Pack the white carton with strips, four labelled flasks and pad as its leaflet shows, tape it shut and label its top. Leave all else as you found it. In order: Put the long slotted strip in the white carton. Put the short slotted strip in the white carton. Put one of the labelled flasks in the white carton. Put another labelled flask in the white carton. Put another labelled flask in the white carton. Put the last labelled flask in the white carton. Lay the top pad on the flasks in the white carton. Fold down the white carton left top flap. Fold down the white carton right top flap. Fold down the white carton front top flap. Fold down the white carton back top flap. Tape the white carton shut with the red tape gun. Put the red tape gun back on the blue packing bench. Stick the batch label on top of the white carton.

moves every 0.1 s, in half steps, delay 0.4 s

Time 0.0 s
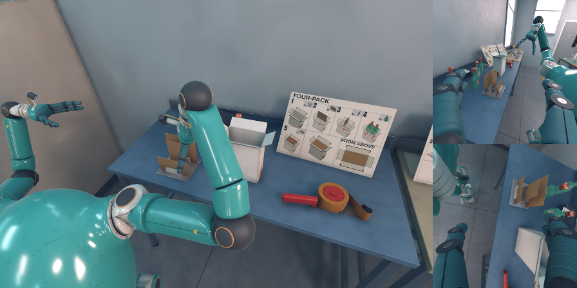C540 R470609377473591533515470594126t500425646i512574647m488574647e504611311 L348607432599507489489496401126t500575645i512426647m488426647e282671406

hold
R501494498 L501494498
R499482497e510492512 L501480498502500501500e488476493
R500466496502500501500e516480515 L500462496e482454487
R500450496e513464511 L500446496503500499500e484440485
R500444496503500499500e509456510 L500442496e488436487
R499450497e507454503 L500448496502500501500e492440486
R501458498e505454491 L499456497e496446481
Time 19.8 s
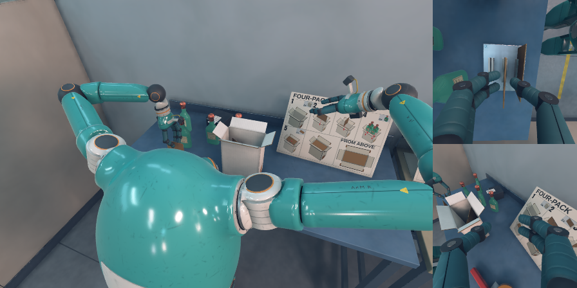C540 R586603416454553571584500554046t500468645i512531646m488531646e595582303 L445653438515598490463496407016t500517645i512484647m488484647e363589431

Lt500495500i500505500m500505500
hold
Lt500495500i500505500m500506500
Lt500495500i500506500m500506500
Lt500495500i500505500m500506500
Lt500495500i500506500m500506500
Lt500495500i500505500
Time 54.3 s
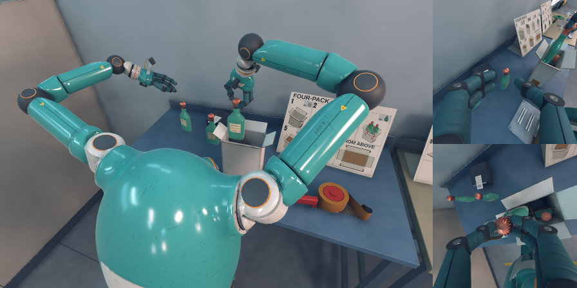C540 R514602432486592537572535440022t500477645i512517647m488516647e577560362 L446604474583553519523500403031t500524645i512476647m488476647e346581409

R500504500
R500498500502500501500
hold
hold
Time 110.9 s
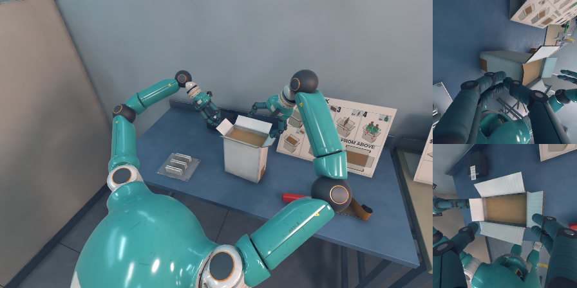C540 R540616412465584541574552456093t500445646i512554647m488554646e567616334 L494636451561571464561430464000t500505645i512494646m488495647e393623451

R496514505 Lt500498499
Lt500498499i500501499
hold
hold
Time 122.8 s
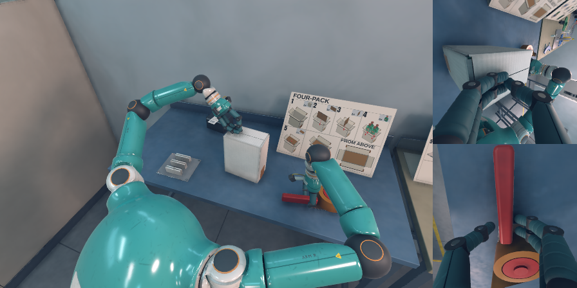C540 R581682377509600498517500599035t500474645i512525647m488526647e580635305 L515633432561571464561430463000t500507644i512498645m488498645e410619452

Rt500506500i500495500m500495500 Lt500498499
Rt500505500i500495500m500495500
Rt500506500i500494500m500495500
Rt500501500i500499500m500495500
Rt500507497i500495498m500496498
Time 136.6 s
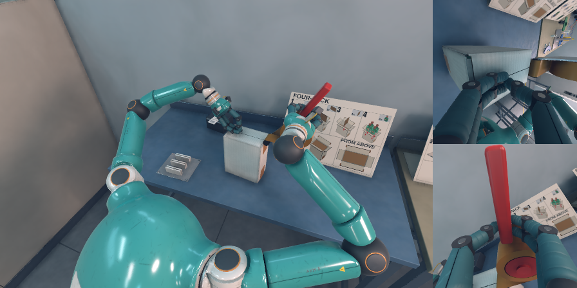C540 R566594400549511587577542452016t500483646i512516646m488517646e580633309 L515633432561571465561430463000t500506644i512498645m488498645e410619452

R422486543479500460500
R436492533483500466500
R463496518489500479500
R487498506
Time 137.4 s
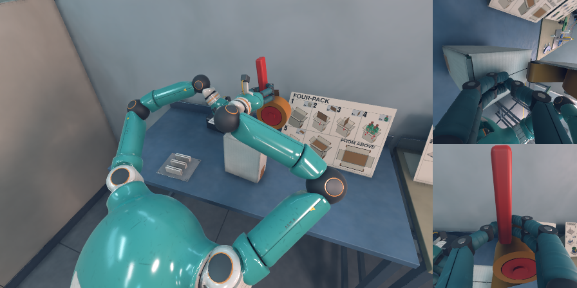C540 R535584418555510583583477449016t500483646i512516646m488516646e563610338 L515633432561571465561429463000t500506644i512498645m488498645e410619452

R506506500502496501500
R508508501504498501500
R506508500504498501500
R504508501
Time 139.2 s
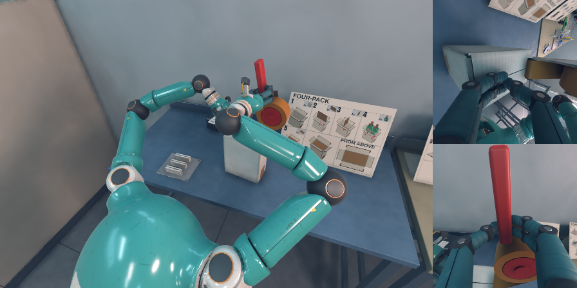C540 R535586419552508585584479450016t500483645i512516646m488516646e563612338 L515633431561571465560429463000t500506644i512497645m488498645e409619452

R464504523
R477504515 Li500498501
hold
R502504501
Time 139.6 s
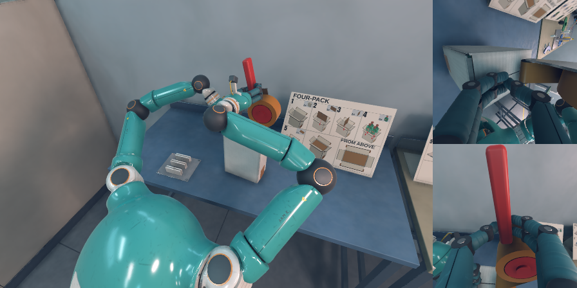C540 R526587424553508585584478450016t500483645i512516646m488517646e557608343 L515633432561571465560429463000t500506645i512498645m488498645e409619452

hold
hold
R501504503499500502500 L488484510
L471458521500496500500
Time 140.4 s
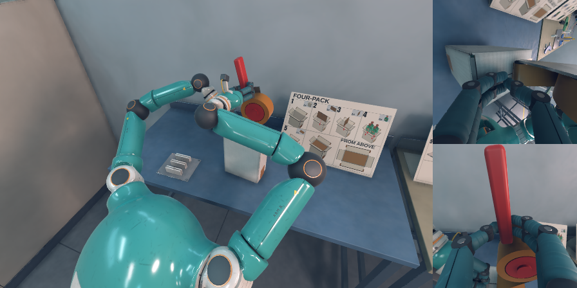C540 R521587427553508585584478450016t500483645i512516646m488517646e553606347 L513631433561571465561430463000t500506644i512496646m488496646e409619452

R457504524 L431472564499464497500
R456504526 L431474564499464497500
R456504526 L433474564501464496500m500501500
R456504526 L433472564501464496500t500498500
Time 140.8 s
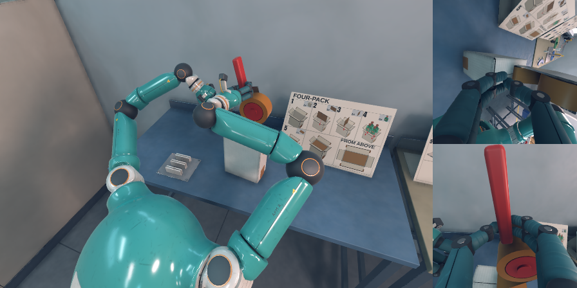C540 R519587429553509585584478450016t500484645i512516646m488517646e552606348 L500622445568570478565428475000t500505644i512496646m488496646e397617450

R457502524 L433472564501462496500
R457500524498500499500 L433474562501462496500
R450498530494500489500 L433474562501464498500t500498499
R439496537487500478500 L433474562499464497500
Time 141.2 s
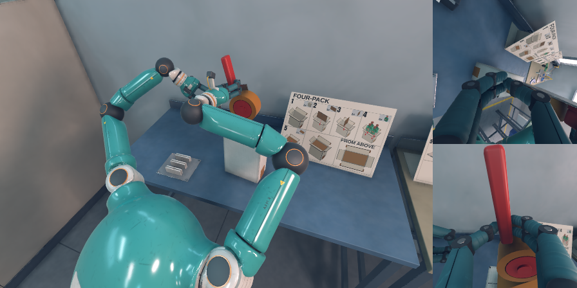C540 R510587434553509585584478450016t500484645i512516646m488517646e544604354 L486616459574567497567426493000t500505644i512496646m488496646e384617446

R427502541483500466500 L433472564500464496500t500498499
R419518544478498457500 L433472564501464496500
R418534546475498454500 L433472562501462496500
R423544544475500452500 L433472562501462496500
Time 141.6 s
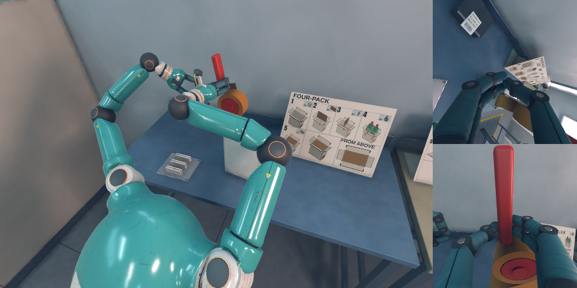C540 R500587441553509584583472451016t500483645i512517646m488516645e534601359 L472610474574566517565425511000t500505645i512496646m488496646e375618443

R427556539475500452500 L435474563501464498500
R431564536474500451500 L436474561501464498500t500497499e498492495
R438570532474500451500 L443476553501468496500
R444576528474498451500 L451478545501472496500
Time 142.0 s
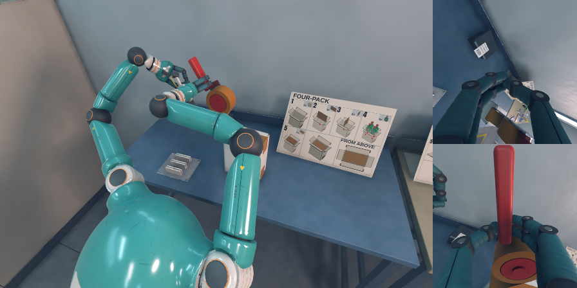C540 R483591451555508583570441459016t500483645i512517646m488516645e516598365 L457604488568563537556423528000t500505645i512496646m488496646e371619441

R452582525474498451500 L472490528
R461588524472500449500 L492496510500494500500
R469592518472500449500e458546516
R474594512474500451500
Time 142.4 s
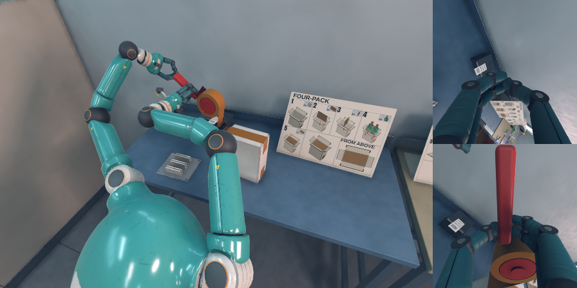C540 R469606459558505581544414474016t500483645i512517646m488515645e498602369 L444598502559562552546421541000t500504645i512495646m488496646e370618440

R479586509476500457500
R482572508480500462500m500484493
R490540505487500478500
R497512501
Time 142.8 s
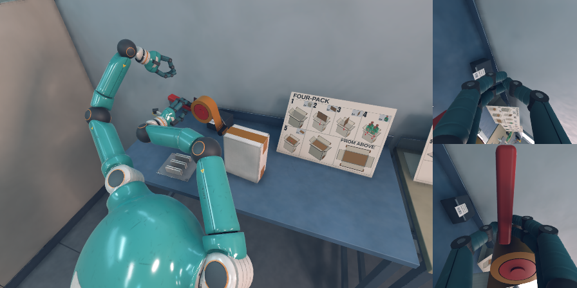C540 R461625464559501581510401494016t500483645i512517646m488515645e486611373 L442597504556561555544421543000t500504645i512495646m488496646e371617440

hold
hold
R501498498499500497500
R504498495500498496500
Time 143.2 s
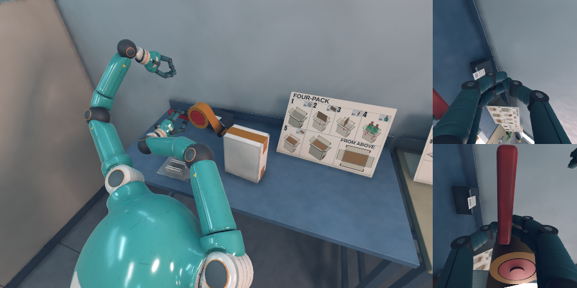C540 R458638466559499581489401506016t500483645i512517646m488515645e480619375 L442597504556561555544421543000t500504645i512495646m488496646e371617440

R507498494500498494500
R507498492
R507498492498498495500
R509498493498498495500
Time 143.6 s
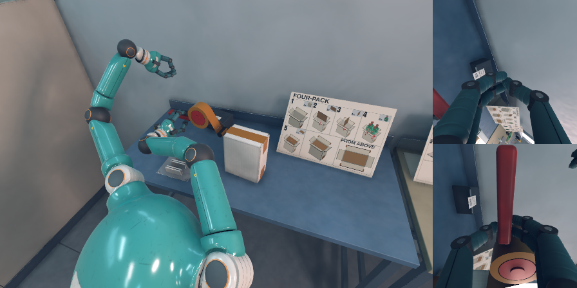C540 R458638466558499581489401507016t500483645i512517646m488515645e480619375 L442597504556561555544421543000t500504645i512495646m488496646e371617440

R509498493
R509498493500500496500
R508498495
R508498495
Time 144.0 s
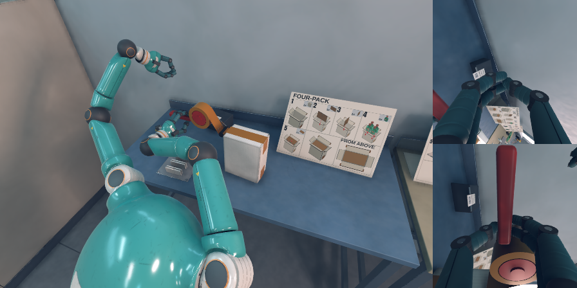C540 R459638464557498582486401507016t500483645i512517646m488515645e483617375 L442597504556561555544421543000t500504645i512495646m488496646e371617440

R510498495
R500498500
hold
hold
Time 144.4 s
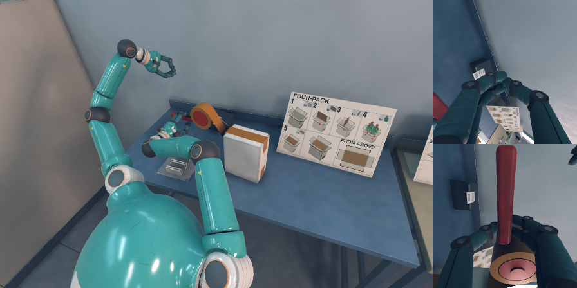C540 R461638463557497582485401506016t500483645i512517646m488515645e485615375 L442597504556561555544421543000t500504645i512495646m488496646e371617440

hold
hold
hold
R503504499
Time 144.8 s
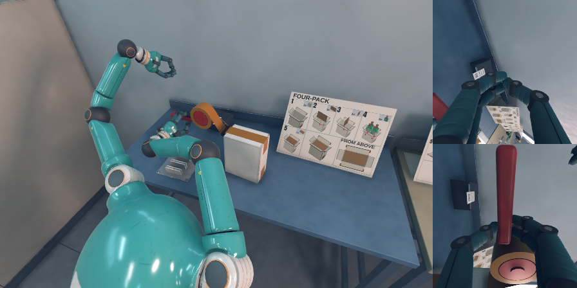C540 R461638463557497582485401507016t500483645i512517646m488515645e485615375 L442597504556561555544421543000t500504645i512495646m488496646e371617440

R505512498
R505520498
R505526498
R505528498
R505528498
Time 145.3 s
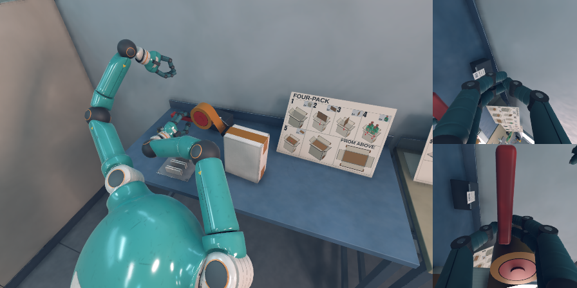C540 R461639462557497582485401506016t500483645i512517646m488515645e485615375 L442597504556561555544421543000t500504645i512495646m488496646e371617440

R505518498
hold
hold
R510470495506502513500
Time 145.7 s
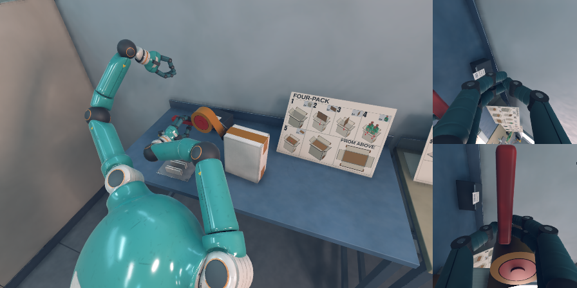C540 R461644462557497582485401506016t500483645i512517646m488515645e485618376 L441597504556561555544421543000t500504645i512495646m488496646e371617440

R517442494513502527500t500523489m500485494
R525422490519502535500
R529416485520502538500
R535416481520502538500
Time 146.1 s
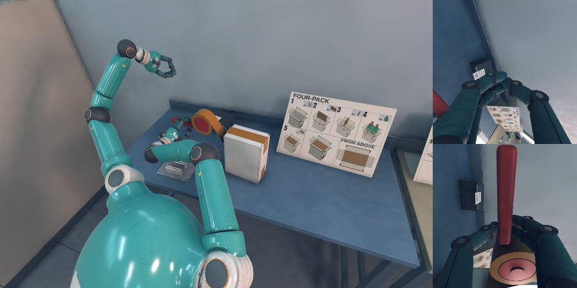C540 R462645462557497582486401506016t500483645i512517646m488515645e485619376 L442598504556561555544421543000t500504645i512495646m488496646e371617440

R543420478520502538500
R546426475520500538500
R549432474521500536500e567478487
R551442472521500536500e567484487
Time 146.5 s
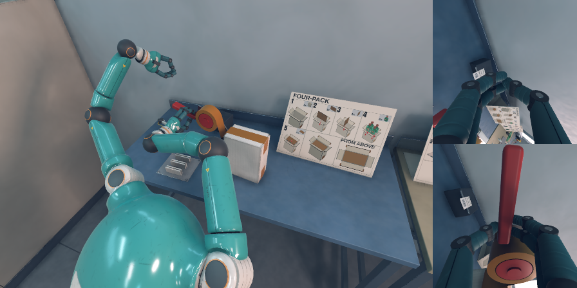C540 R466629460558500581513401491016t500483645i512517646m488514645e491612374 L442597504556561555544421543000t500504645i512495646m488496646e371617440

R551450472521500536500
R552456471519500535500
R549464474518500532500
R530478484510502519500
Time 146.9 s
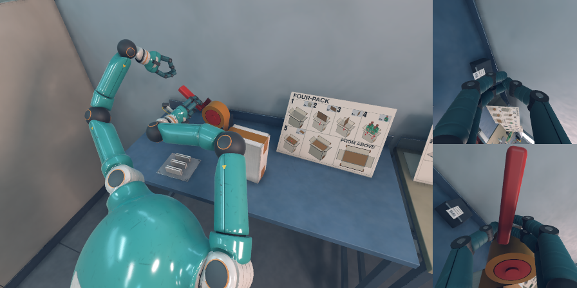C540 R476615454558503582540412475016t500483645i512518646m488514645e504605371 L442598504556561555544421543000t500504645i512495646m488496646e371617440

R511492494
hold
hold
hold
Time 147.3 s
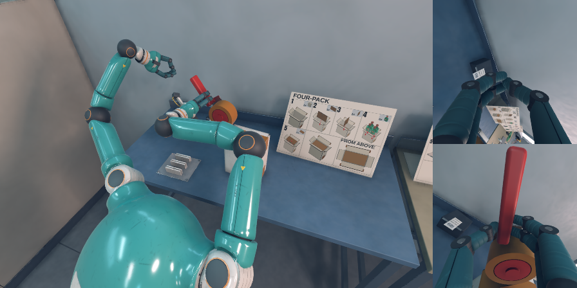C540 R486606448556505582561430463016t500483645i512518646m488514645e518603367 L442597504556561555544421543000t500504645i512495646m488496646e371617440

Ri500480492m500487495
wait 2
R476482512 Lt500498499
R452462525 Lt500504500i500496500m500496500
R456428520499498497500 Lt500511501i500489501m500489501
R483406506496496499500 Lt500515501i500486501m500487501
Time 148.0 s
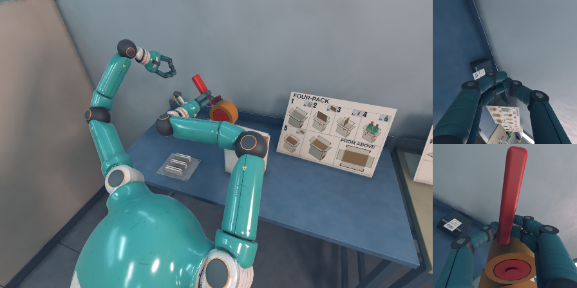C540 R487606448557506582562431462016t500483645i512518646m488514645e519603367 L442597504556561555544421543000t500504645i512495646m488496646e371617440

R522402487496496500500 Lm500488501
R552418471494496500500 Lm500493500
R575452456494496500500 Lt500503500
R589482446496496499500
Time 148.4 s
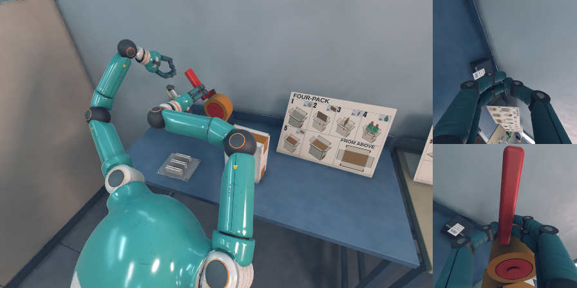C540 R480599452557506582562431463016t500483645i512518646m488515646e510600367 L442598504556561555544421543000t500508645i512492646m488493646e371617440

R596504445496496500500
R599512443496496500500e610516454 L503504499
R597518443494498500500 L515526495500498500500
R594522444494498500500 L527552491500496500500
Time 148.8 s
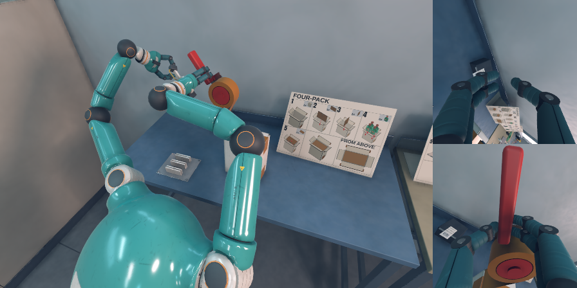C540 R489582446554510583564430467016t500483645i512518646m488515646e518593359 L442597504556561555544421543020t500519646i512481647m488482647e371617440

R592522445496498500500 L538574489500494500500
R593524446496498500500 L544586487500492500500
R591526447494498500500 L548588486500494500500
R592528445494496500500 L548590486500494500500
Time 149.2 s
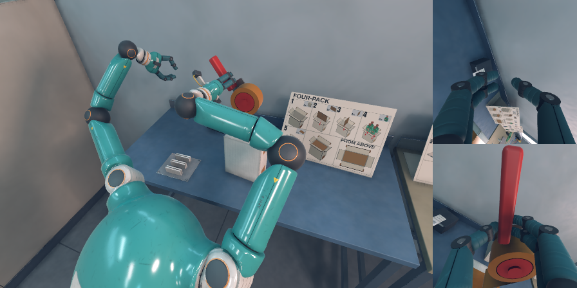C540 R509585433552513585565430471016t500483645i512518646m488515646e541595349 L443600504556561555543421544021t500520646i512481647m488481647e370618440

R592528445496496500500 L546590486500492500500
R593528448496498500500 L547590484500492500500
R593530448494498500500 L549590484500494500500
R592532445494498500500 L548590486500494500500
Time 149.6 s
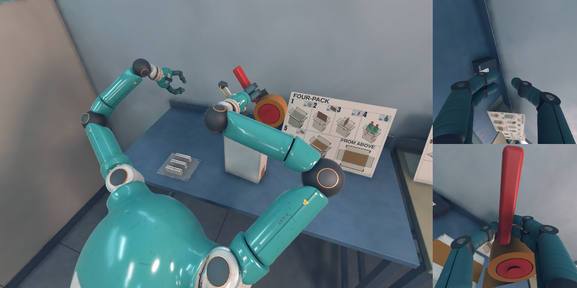C540 R529591421550516585567430474016t500483645i512518646m488515646e560602333 L452617501553562558541421546021t500520646i512481647m488481647e366622438

R592532445496496500500 L548592486500494500500
R591532447496496500500e514536375 L549588484500494500500
R593534446494498500500e498528375 L549590484500492500500e537506527
R592534445494498500500 L548588486500492500500e545504528
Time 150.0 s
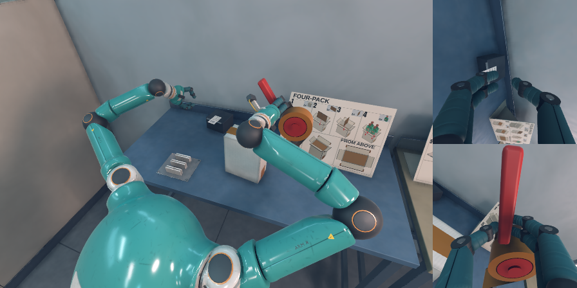C540 R548598409547520586568430479016t500483645i512518646m488515646e572612312 L462637498550561561539421548021t500520646i512481647m488481647e366624439

R591536447496498500500 L543578489501494498500
R583534450496498500500 L534564489501496498500
R553520469 L518538492
L505512498
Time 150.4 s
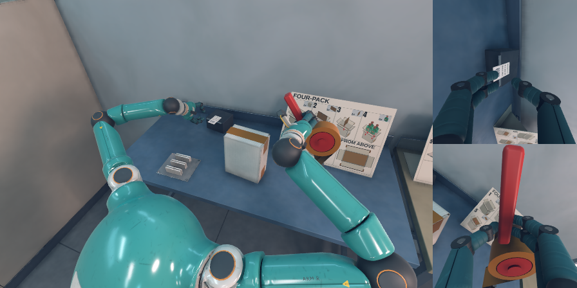C540 R568605396545523586569430483016t500483645i512518646m488515646e575620286 L473657494546562564537421550021t500520646i512481647m488481647e373625444

hold
hold
hold
hold
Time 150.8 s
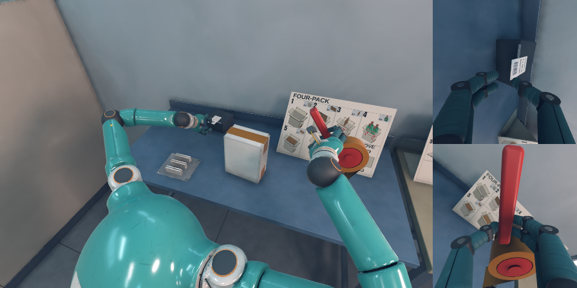C540 R584612386543526586570430486016t500483645i512518646m488515646e570623267 L480670492545561565534421551021t500520646i512481647m488481647e380628448

R536518477498498499500
R572538457496496500500
R589550446496496500500
R581558452496496500500 L501500498
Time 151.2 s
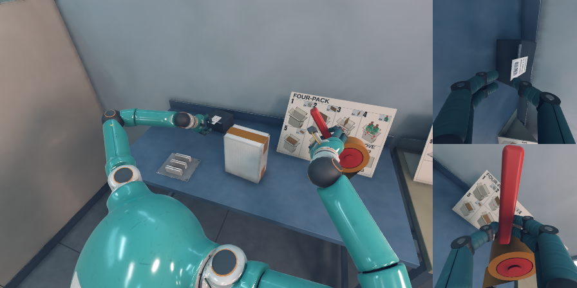C540 R584612386543526586570430486016t500483645i512518646m488515646e570623267 L480670492545561565534421551021t500520646i512481647m488481647e380628449

R561576463494498500500
R541592477494498500500
R519598490492496499500e494506487
R504592501489494496500
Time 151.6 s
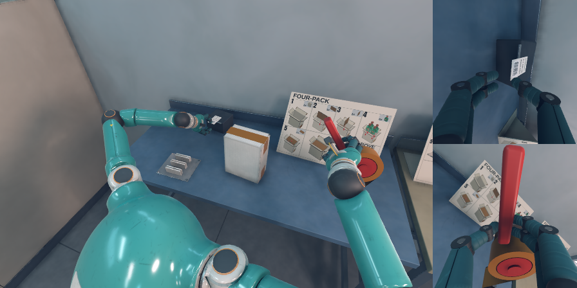C540 R596619379541528587572431489016t500483645i512518646m488515646e564624257 L480670492545561565534421551021t500520646i512481647m488481647e380628448

R488566519477486493500
R480546531462476492500
R472532534455470489500
R469532531453470489500
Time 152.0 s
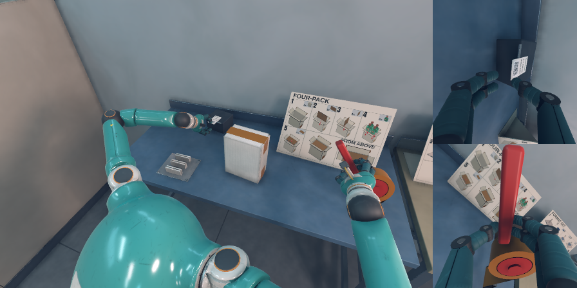C540 R605639373539533586572431493016t500483645i512518646m488515646e560624252 L480670492545561565534421551021t500520646i512481647m488481647e380627449

R469536525453470489500
R471538521455470489500
R470540516455470489500
R470542510454470491500
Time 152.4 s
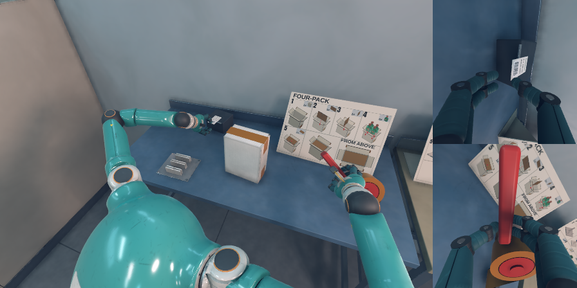C540 R602651378527551582568430521016t500483645i512517646m488515646e566625259 L480670492545561565534421551021t500520646i512481647m488481647e380627449

R470546506454470491500
R471546502457472490500m500484493
R474544496457472490500
R478540491460474491500e508498559
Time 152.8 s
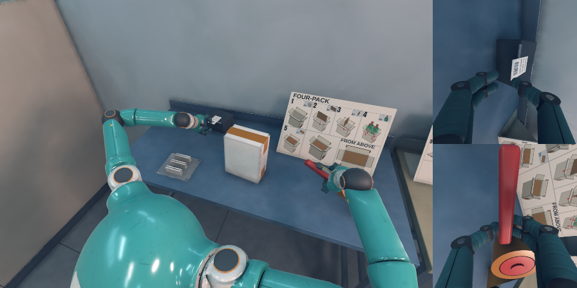C540 R595660383514575564555440558016t500483645i512517646m488516646e574627273 L480670492545561565534421551021t500520646i512481647m488481647e380627449

R480536490467478492500
R483530489471482493500
R485526488474482494500
R488526487474482494500
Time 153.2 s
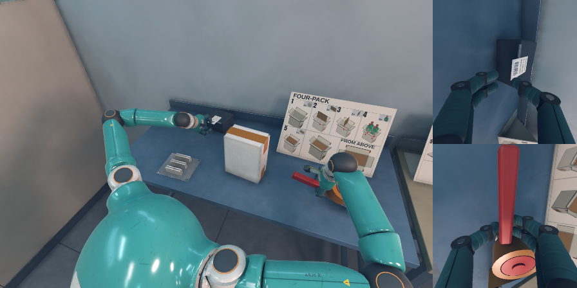C540 R589670382507592538536462585016t500484645i512518646m488516646e578629288 L480670492545561565534421551021t500520646i512481647m488481647e380627449

R489526485474484494500
R488524487477486493500
R492514493486490497500
R497504497
